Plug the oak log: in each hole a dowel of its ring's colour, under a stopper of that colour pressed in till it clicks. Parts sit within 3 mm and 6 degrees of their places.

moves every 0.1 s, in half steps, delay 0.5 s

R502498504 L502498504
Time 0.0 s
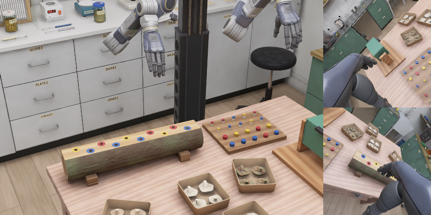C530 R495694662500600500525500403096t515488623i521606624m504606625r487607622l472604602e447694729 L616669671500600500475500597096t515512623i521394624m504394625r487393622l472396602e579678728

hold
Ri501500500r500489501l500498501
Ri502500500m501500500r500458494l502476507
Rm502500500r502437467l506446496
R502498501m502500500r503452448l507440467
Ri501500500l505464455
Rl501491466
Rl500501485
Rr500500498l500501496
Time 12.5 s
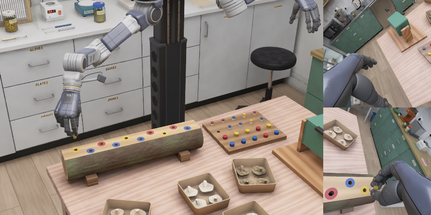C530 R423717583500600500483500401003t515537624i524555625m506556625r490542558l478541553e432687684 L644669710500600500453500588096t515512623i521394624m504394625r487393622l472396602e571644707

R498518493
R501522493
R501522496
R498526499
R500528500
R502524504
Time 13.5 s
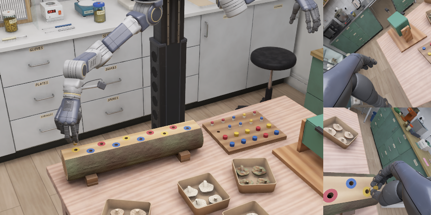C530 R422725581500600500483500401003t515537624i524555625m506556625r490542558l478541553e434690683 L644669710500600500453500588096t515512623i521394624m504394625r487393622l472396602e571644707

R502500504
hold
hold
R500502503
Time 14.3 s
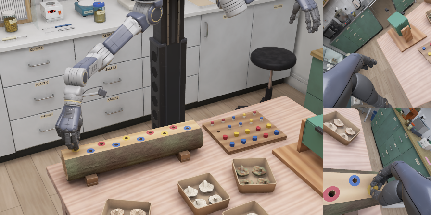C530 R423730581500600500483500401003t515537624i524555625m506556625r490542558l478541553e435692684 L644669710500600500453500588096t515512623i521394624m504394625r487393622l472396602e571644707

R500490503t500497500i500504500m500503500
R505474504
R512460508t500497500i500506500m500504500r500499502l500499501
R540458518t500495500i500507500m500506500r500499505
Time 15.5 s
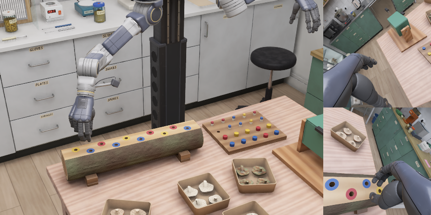C530 R439723588500600500486499401022t515529624i524566626m506565625r490541564l479539556e434697688 L644669710500600500453500588096t515512623i521394624m504394625r487393622l472396602e571644707

R602500540501480498500l500501501e518512494
R601500539501478498500e516506490
R600500541500476500500e520508489
R601502542500476500500e524508484
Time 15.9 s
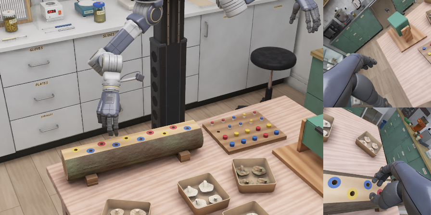C530 R462723596500600500497500400022t515528624i524566626m506565625r490540566l478538558e437702690 L644669710500600500453500588096t515512623i521394624m504394625r487393622l472396602e571644707

R601502539500476500500e527506481
R601504539500476500500e530504478
R602504540500476500500e531502476
R600504541501478498500e534502476
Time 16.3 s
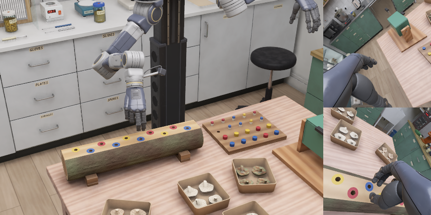C530 R485723604500600500513500401022t515528624i524566626m506565625r490540566l479539560e441705689 L644669710500600500453500588096t515512623i521394624m504394625r487393622l472396602e571644707

R600506541501478498500e538500474
R601510539500478500500e541500474
R601510539500478500500e545498472
R600512541500480500500e548498475
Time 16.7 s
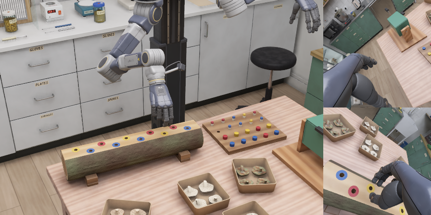C530 R507724613500600500532500405022t515528624i524566626m506565625r490540566l478539560e447706685 L644669710500600500453500588096t515512623i521394624m504394625r487393622l472396602e571644707

R598514539498482499500e551498475
R598520539498484499500e555498476
R598524539500486500500e559498480
R597530538500488500500e563500485
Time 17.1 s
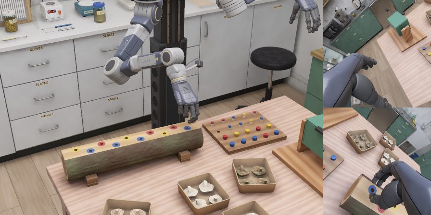C530 R530726621500600500547500412022t515528624i524566626m506565625r490540566l478539560e456706679 L644669710500600500453500588096t515512623i521394624m504394625r487393622l472396602e571644707

R591538536500490500500e560504491
R576548531500494497500e551508499
R560554525
R534550516498498499500
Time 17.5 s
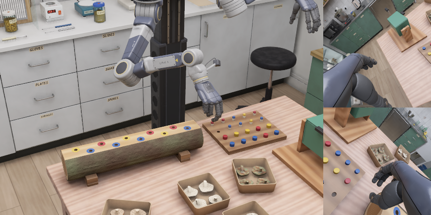C530 R552731629499600500559500419022t515528624i524566626m506565625r490540566l478539560e468706674 L644669710500600500453500588096t515512623i521394624m504394625r487393622l472396602e571644707

R512538508
R500518503
hold
hold
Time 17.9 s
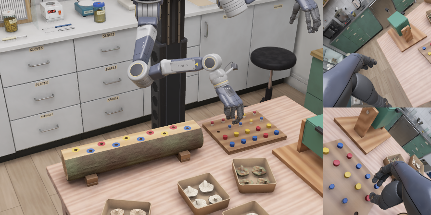C530 R571740636500600500564500423022t515528624i524566626m506565625r490540566l478539560e480707673 L645669710500600500453500588096t515512623i521394624m504394625r487393622l472396602e571644707

R499498502
hold
hold
R497500500
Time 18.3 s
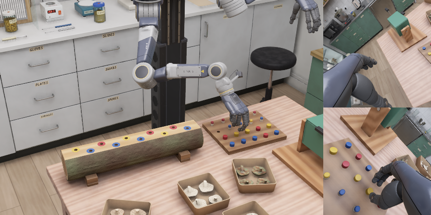C530 R574747638500600500564500424022t515528624i524566626m506565625r490540566l479539560e481709675 L645669710500600500453500588096t515512623i521394624m504394625r487393622l472396602e571644707

hold
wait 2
R499518502
R498534499t500503500i500495500m500496500
R498534499t500504500i500494500
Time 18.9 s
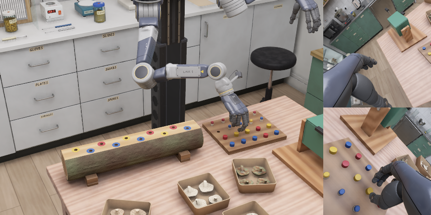C530 R574747637500600500564500424022t515528624i524566626m506565625r490540566l478539560e480709675 L645669710500600500453500588096t515512623i521394624m504394625r487393622l472396602e571644707

R499526502i500494499m500495500
R497514503t500503500i500494499m500495500
Rt500498500i500497500m500495500
Rt500502500i499500500m500500499
R500502503t501508498i499499499m500500499r500500498l500500498
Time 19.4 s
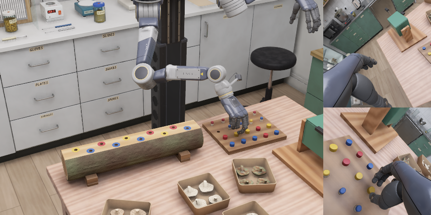C530 R573752637500600500564500423018t515530624i524563626m506563625r490540566l478539560e480711677 L645669710500600500453500588096t515512623i521394624m504394625r487393622l472396602e571644707

Rr500500497l501500497
R499498502i500497499m500497499r500500497
R499486502r500500497l501501497
R499470502i499496499r500500497
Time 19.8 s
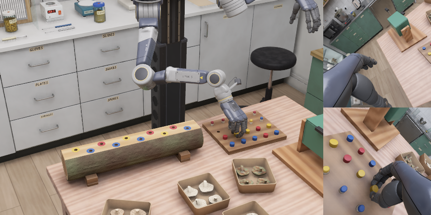C530 R573755637500600500564500424013t515530624i524558625m506559626r490540566l478539560e480712678 L645669710500600500453500588096t515512623i521394624m504394625r487393622l472396602e571644707

R499446502r500500497l500500498e501478480
R491426498r500500497l500500498e498470472
R469418490500502500500e484472476
R445420482500504500500
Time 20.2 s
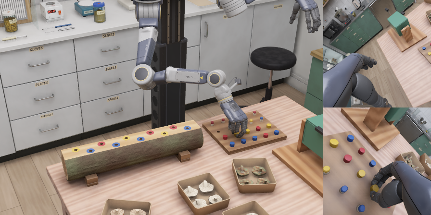C530 R573755637500600500564500423012t515533624i524559625m506560625r490540563l479539557e480712678 L645669710500600500453500588096t515512623i521394624m504394625r487393622l472396602e571644707

R426432476500506500500r499501499l500501499
R414448471502508501500
R408460469502512501500e447490507
R405466466500514500500r500501499e444492510
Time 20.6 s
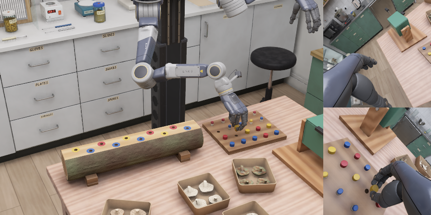C530 R572742636500600500564500423012t515532624i524559625m506560625r490540559l479540554e478707673 L645669710500600500453500588096t515512623i521394624m504394625r488393622l472396602e571644707

R405474466500516500500e447496515
R405478466500518500500e452498519
R402480466500518500500e455498519
R402484466502520501500e459500520
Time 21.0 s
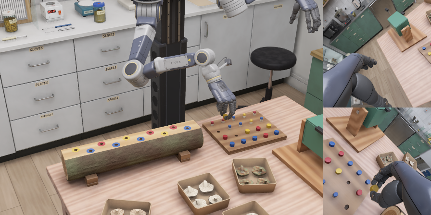C530 R555728630500600500560500420012t515532624i524559625m506560625r490541558l478541553e467705674 L644669710500600500453500588096t515512623i521394624m504394625r487393622l472396602e571644707

R402484466500522503500e462498520
R402488466499522502500e465496520
R402490466500522500500e466496521
R402490466500524500500e470494516
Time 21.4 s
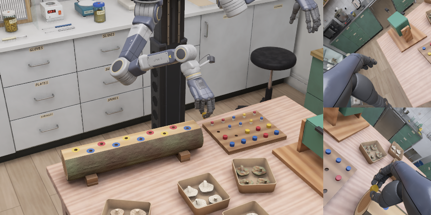C530 R534723622501600500549499413012t515532624i524559625m506560625r490542557l478541552e455705678 L644669710500600500453500588096t515512623i521394624m504394625r487393622l472396602e571644707

R402492466499524502500e473494516
R402492466499524502500e475492513
R402492466500522500500e478490510
R401494465500522500500e479490509
